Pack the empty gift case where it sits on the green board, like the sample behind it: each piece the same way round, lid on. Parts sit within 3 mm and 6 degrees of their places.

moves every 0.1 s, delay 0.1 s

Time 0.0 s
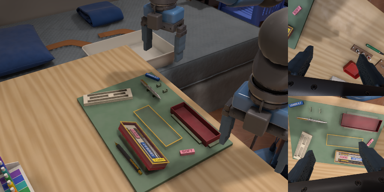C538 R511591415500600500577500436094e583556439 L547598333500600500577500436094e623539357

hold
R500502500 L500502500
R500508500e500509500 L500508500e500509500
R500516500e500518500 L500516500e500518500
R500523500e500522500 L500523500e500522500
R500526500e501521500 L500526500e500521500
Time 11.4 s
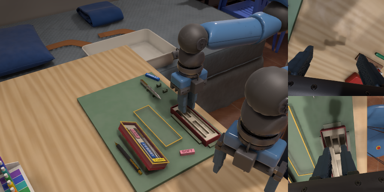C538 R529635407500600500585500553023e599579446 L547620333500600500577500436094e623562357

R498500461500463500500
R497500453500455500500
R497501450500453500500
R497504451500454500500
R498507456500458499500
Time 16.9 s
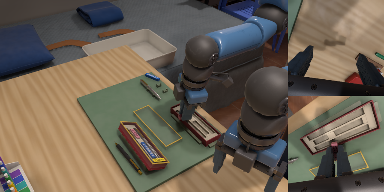C538 R527634398493599515514515402011e592579442 L547620333500600500577500436094e623562357

R503499514502547500500
R503500513502546500500
R503502513503544500500
R503504512503541499500
R502505508501530499500
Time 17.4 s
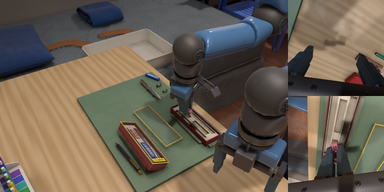C538 R528634406508598519434519427011e589579440 L547620333500600500577500436094e623562357

R501505504500517500500
R501504502501508500500
hold
hold
hold
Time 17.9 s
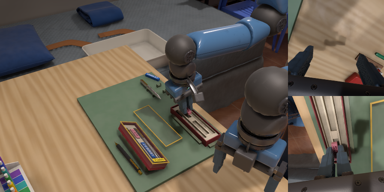C538 R529636408515597517415521452011e589579440 L547620333500600500577500436094e623562357

R500502500
R500504500499499500500
R500505500
R500505500
R500504499
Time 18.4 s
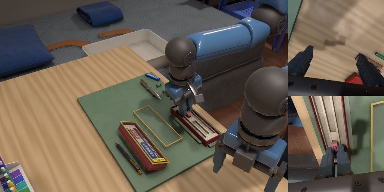C538 R529638408514598516415521451011e589579440 L547620333500600500577500436094e623562357

R500501498
R500500498
R500500499499500501500
R500501500495500504500
R500502501490500507500
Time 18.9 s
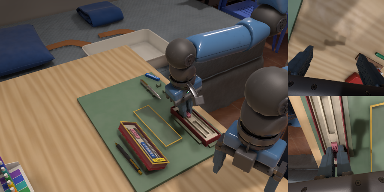C538 R529639407512598513415517450011e590579441 L547621333500600500577500436094e623562357

R501502502489500508500
R501502501491500508500
R501502501494499506500
R501502500497499503500
R500501500499500501507
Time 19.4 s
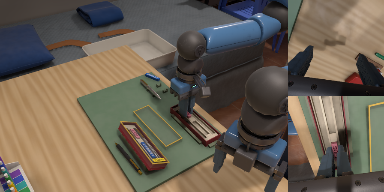C538 R529640408500600499414500448011e599579446 L547620333500600500577500436094e623562357

hold
hold
R500500500
hold
hold
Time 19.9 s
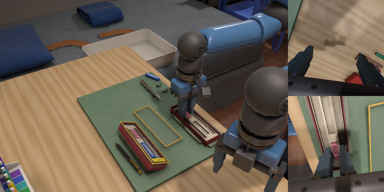C538 R529640408500600499414500449018e600578446 L547620333500600500577500436094e623562357

hold
hold
R500493500
R500486501
R499488505
R496493512500498500505
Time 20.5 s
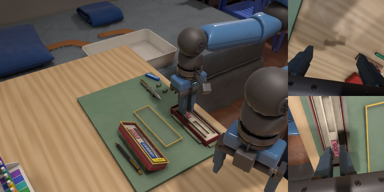C538 R529637408500600499414499449018e600578446 L547620333500600500577500436094e623562357

R489497525501496500500
R483499537501494500500
R480500545500493500500
R479500548500493500500
R478501548501493500500
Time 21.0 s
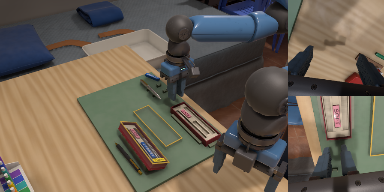C538 R521636426500600499420499441023e600579443 L547620333500600500577500436094e623562357

R478502548501493500500
R478504549501492501500
R479505549501492501500
R479506547501493500500
R481505542501494500500
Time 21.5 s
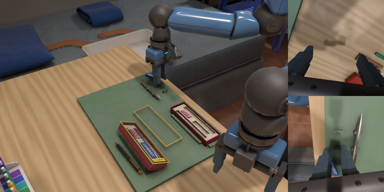C538 R510638453500600499429499430023e590579441 L547620333500600500577500436094e623562357

R487503530501495500500
R492502517
R497501507
hold
hold
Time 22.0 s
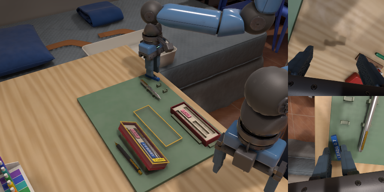C538 R505639464500600500433500426023e582579444 L547620333500600500577500436094e623562357

hold
R499500500500499500500
R499502499500497500500
R499504499500496500500
R499505499500495500500
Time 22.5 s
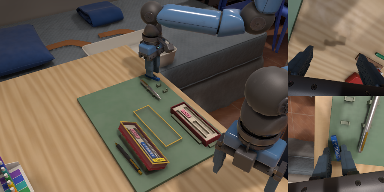C538 R504640464500600500435500424023e582579444 L547620333500600500577500436094e623562357

R499505499
R500505499
R500504500
R500503500
hold
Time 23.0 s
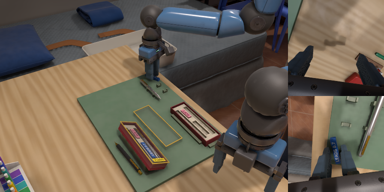C538 R504643463500600500438500422023e581578444 L547620333500600500577500436094e623562357

R500500500
R500500500500500500486
hold
hold
hold
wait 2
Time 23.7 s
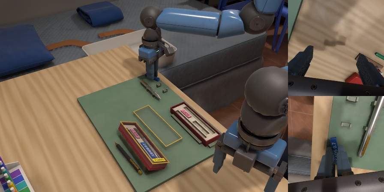C538 R504643463500600500438500422011e581578444 L547620333500600500577500436094e623562357

R500499500500500501497
hold
hold
hold
R501492500
R501483500500499499500
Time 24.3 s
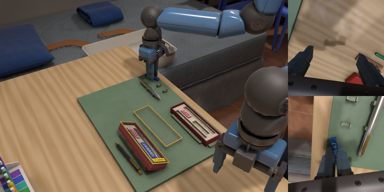C538 R504642463499600500438500422011e582579444 L547620333500600500577500436094e623562357

R502477497500495499500
R504477491501490500500
R509485480502478500500
R513495470503466499500
R515499465503460499500
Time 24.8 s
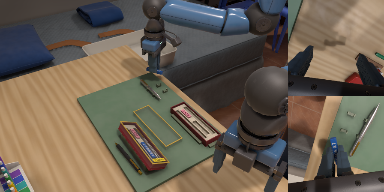C538 R507633457500600502460502409011e585579442 L547620333500600500577500436094e623562357

R516500463503457500500
R517500462503456501500
R517500462503456502500
R517500462502457502500
R518500462502457502500
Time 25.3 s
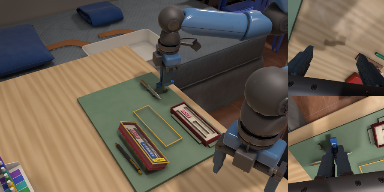C538 R516633436494600507539509409011e597579442 L547620333500600500577500436094e623562357

R518500462501456502500
R518500461501456503500
R519500461500456503500
R520500461500456503500
R521500460499457503500
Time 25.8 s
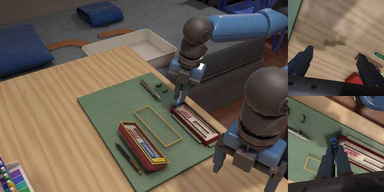C538 R526633415485599501594515469011e606577448 L547620333500600500577500436094e623562357

R522500460498457503500
R522503462498458503500
R520506465498462502500
R514507475498473501500
R508507486498485501500
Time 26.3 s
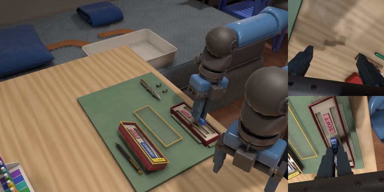C538 R537634395484598487589520541011e607577455 L547620333500600500577500436094e623562357

R503505494499494500500
R501502498
hold
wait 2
R500502500
R500504500
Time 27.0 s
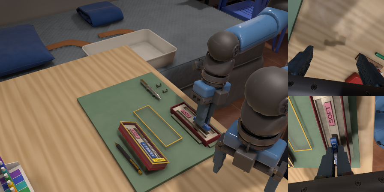C538 R538636392485598485585520549011e606577455 L547620333500600500577500436094e623562357

R500505500
R500505500
R500503501
R500501502499500501500
R501500502
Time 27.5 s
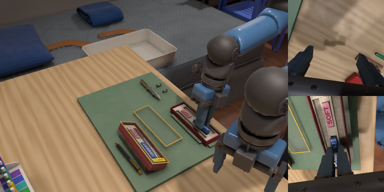C538 R538639392485598485585520549011e606577455 L547620333500600500577500436094e623562357

R501500502501500499500
R500501501505500495500
R499503499509500492500
R499503499510500491500
R499502499508499491500
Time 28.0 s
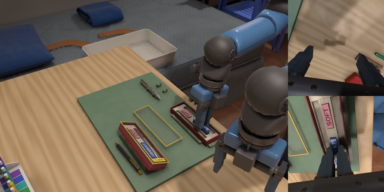C538 R538639393491599491586512550011e603578452 L547620333500600500577500436094e623562357

R500502499505499494500
R500502499502500497507
hold
hold
hold
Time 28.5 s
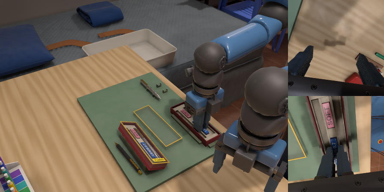C538 R538640392500600499586500551011e597579447 L547620333500600500577500436094e623562357

hold
hold
hold
hold
R501492501
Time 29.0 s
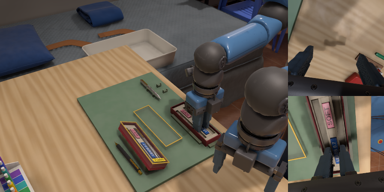C538 R538640392500600499586500551018e597579447 L547620333500600500577500436094e623562357

R500485501
R497485504
R493489510499500500505
R484494522
R476498533499500499500
